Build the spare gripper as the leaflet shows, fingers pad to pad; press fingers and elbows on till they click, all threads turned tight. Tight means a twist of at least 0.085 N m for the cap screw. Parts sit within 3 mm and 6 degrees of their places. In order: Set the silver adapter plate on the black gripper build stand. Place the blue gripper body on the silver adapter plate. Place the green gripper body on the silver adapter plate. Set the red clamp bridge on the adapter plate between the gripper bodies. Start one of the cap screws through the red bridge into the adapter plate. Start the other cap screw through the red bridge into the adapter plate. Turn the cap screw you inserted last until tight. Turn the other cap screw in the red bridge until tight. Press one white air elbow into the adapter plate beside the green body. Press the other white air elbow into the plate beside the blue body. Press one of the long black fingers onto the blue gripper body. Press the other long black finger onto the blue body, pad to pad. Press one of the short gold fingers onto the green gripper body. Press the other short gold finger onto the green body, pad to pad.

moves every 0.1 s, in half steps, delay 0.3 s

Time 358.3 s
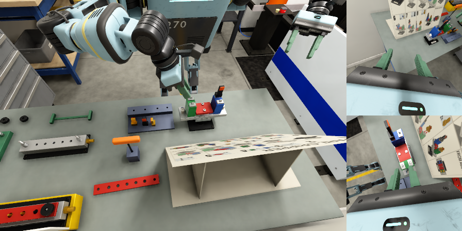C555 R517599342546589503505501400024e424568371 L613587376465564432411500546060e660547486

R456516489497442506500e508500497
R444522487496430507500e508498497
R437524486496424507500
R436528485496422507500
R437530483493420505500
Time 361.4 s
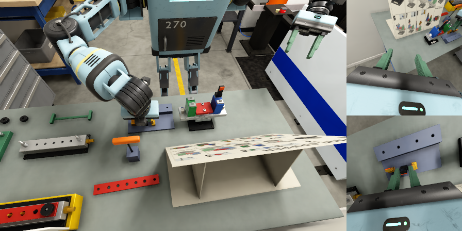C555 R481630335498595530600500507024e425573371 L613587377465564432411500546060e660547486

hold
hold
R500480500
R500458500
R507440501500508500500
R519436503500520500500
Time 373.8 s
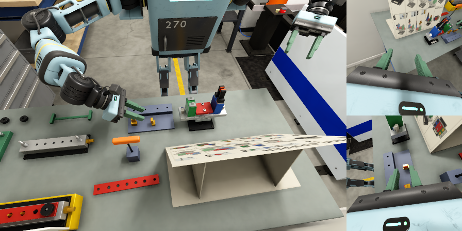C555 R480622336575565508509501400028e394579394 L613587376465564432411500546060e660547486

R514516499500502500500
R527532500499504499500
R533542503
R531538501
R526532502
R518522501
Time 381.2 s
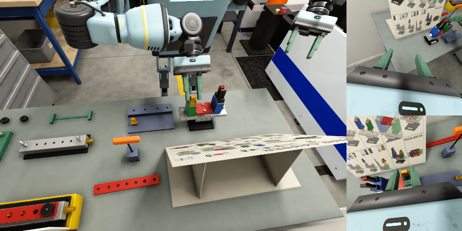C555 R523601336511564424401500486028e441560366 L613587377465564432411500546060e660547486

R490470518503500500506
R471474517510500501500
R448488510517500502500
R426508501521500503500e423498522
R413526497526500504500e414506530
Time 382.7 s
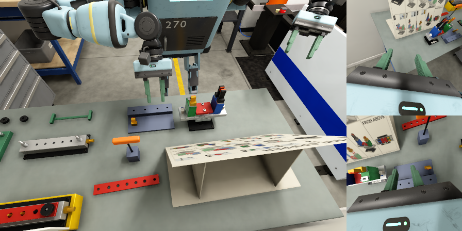C555 R492608339508586449401500485034e412562378 L613587376465564432411500546060e660547486

R440556497519500503500
R455546499514500502500
R469532499510500501500
R482520499
R490510499501500501500
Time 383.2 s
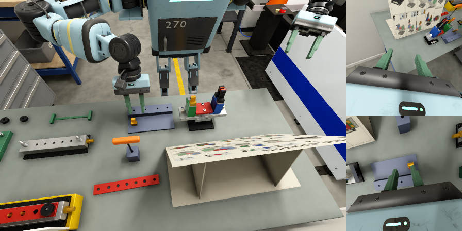C555 R474622338505594466401500485034e400568386 L613587376465564432411500546060e660547486

R497502500e500492500
hold
hold
hold
hold
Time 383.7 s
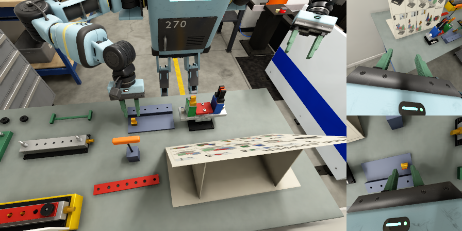C555 R470626338504595470401500485034e398569388 L613587376465564432411500546060e660547486

R500518497503502500500
R501536493
R501544490
R501542487500502500500
R501534490
R500522494
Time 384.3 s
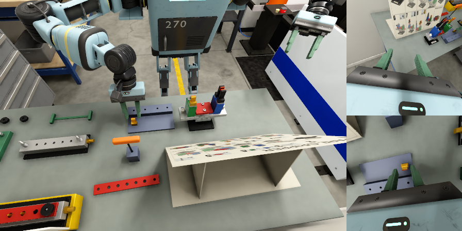C555 R470630337504596471401500486034e399570388 L613587377465564432411500546060e660547486

R500512497
hold
R500500500
R500498500500500500466
hold
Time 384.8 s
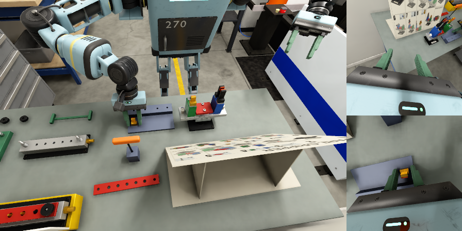C555 R470638335504596471401500487034e400574387 L613587376465564432411500546060e660547486

R500500500
hold
hold
hold
R503482500500498500500
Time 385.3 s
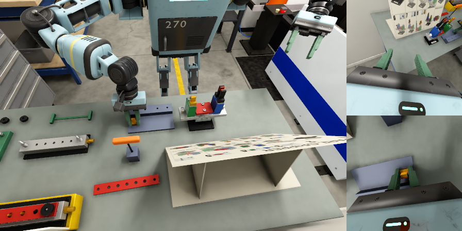C555 R470638335504596471401500487021e400574386 L613587376465564432411500546060e660547486

R506464500500492500500
R518456501500472500500
R533462503500452500500
R544464502500436500500e508480491
R548464503503426500500e515480487
R550464505503422500500e516484485
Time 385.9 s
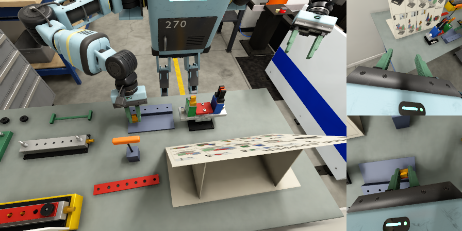C555 R473631335508596472404500473021e400571386 L613587377465564432411500546060e660547486

R551464506501422499500
R548464506500422500500
R548462506500422500500
R548464506500422500500
R548464506500422500500
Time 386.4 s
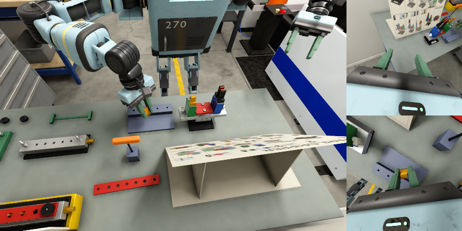C555 R486621336524596484443500418021e404567383 L613587376465564432411500546060e660547486

R546464506501422499500
R544466508501422499500e554486470
R544464508500420500500
R543464506500420500500
R543466506500422500500
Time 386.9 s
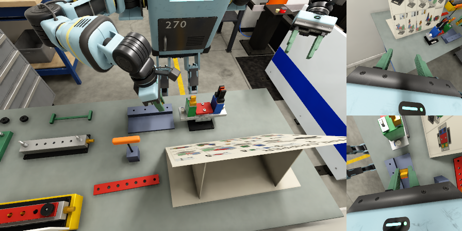C555 R499611338529596504513501401021e415566375 L613587376465564432411500546060e660547486

R541464505500422500500
R541464505500422500500
R541462505500422500500
R540464504500422500500e584472487
R537466504500426500500e576458496
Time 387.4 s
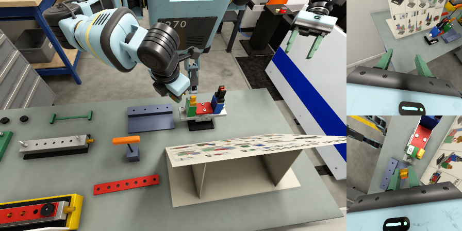C555 R510601340519596523576501435021e433562368 L613587376465564432411500546060e660547486

R533470503500434500500e568454502
R528474501500444500500e563456505
R521490500500458500500e546468506
R514502499499472499500e524478506
R506518500500486500500e511492502
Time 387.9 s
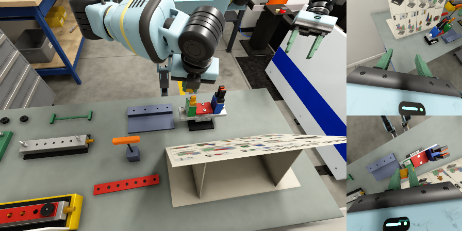C555 R520592341500596530600501497021e454553365 L613587376465564432411500546060e660547486

R501520499500494500500e503504500
R500514500
hold
hold
hold
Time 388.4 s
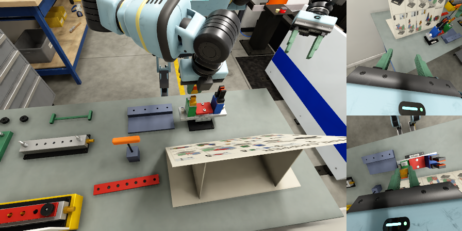C555 R523595341495596529599501515021e461549366 L613587376465564432411500546060e660547486

hold
R498512509
R497524516500498500500
R497528516
R496526513500498500500
R498522509
R500516503
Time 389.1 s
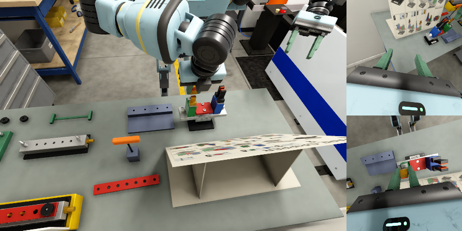C555 R523598342495596529599501516021e459550366 L613587376465564432411500546060e660547486

R500508500
hold
hold
R500500500
R501504501
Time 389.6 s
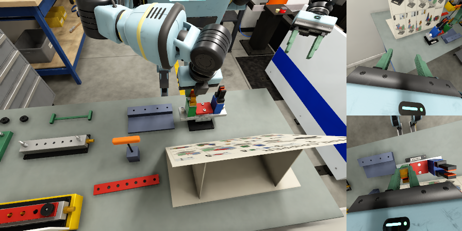C555 R522603344495596529599501517021e457553365 L613587376465564432411500546060e660547486

R501508501500498497500
R501508501
R500508500
R501510499
R501514501
R501514501
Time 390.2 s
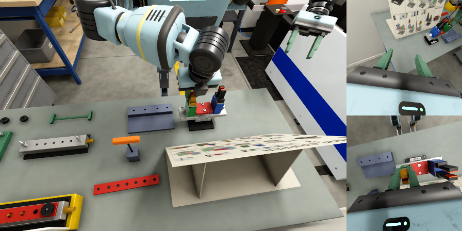C555 R522604344495596529598499518021e457554365 L613587376465564432411500546060e660547486

R501510501
R501514501
R501516501
R501500499
hold
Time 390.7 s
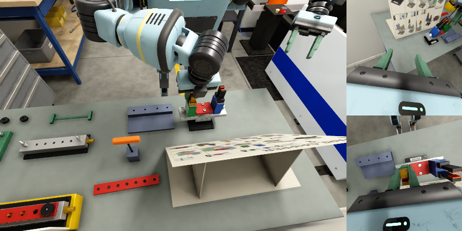C555 R522606344496596528598499517021e457555365 L613587377465564432411500546060e660547486

hold
hold
hold
R500502500
R500506500
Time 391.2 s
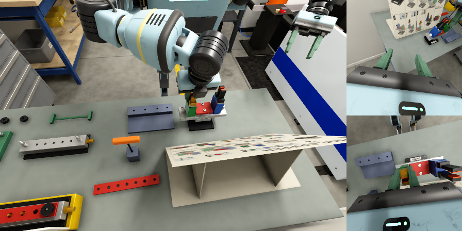C555 R522606344495596529598499518021e457555365 L613587377465564432411500546060e660547486

R500512500
R500516500
R500522500
R500526500
R500532500
R500536500
R501540499
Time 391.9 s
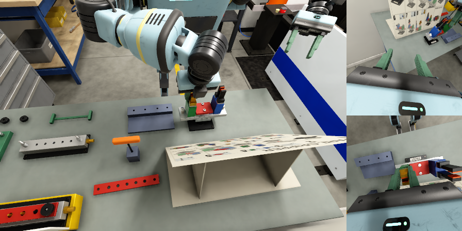C555 R522606344496596529598499518021e457555365 L613587377465564431411501546060e660547486

R501544499
R501502496 L501502496
R501502499
L501498496
hold
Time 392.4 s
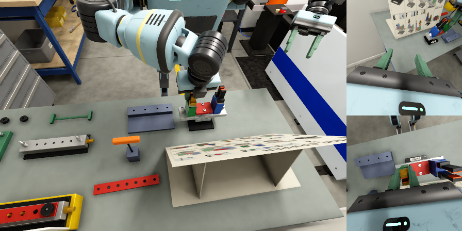C555 R522606344496596529598499518021e457555365 L612587377465564431411501546060e660547486

hold
hold
R501500499
R501498499
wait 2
R501498499500500500513
hold
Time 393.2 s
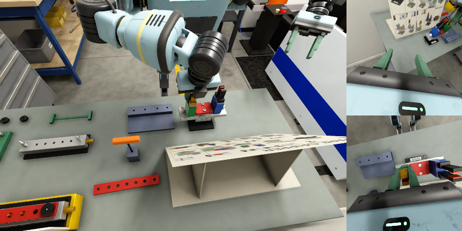C555 R522606344495596529598499518021e457555365 L613587377465564432411500546060e660547486

hold
hold
R500490500
R500474497
R500464506507500501526
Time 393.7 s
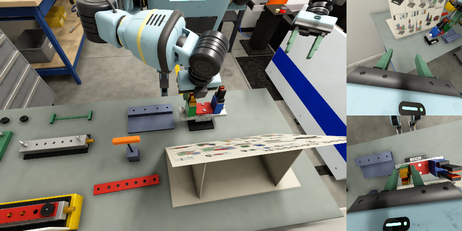C555 R522606344495596529598499518034e457555365 L613587376465564432411500546060e660547486

R497468527516500503500
R494474548527500506500e507490501
R490476564536500508500e502484504
R491480567536500508500e502480504
R492484560531500507500e496486504
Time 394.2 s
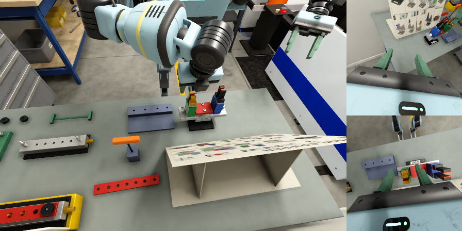C555 R522599348494593536598499518060e458553365 L613587376465564432411500546060e660547486

R492486544526502504500
R494492530517502502500
R498496517510500501500
hold
R501500501
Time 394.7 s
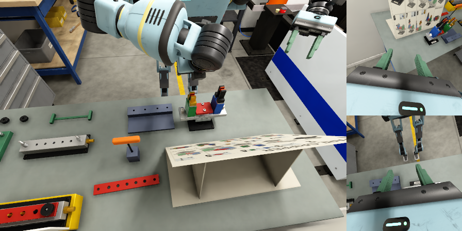C555 R520594363489579561599500517060e458550366 L613587377465564432411500546060e660547486

hold
hold
hold
hold
hold
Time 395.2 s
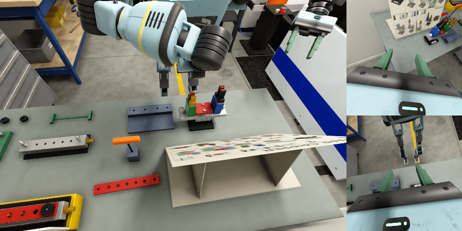C555 R520593364489577563598500517060e457551366 L613587376465564432411500546060e660547486

hold
hold
hold
hold
hold
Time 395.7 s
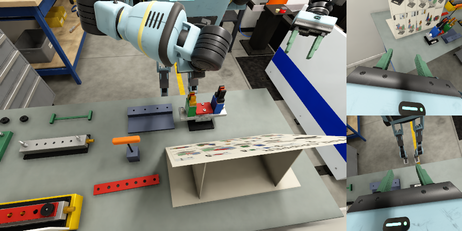C555 R520593364489577563598500517060e457551366 L613587376465564432411500546060e660547486

done
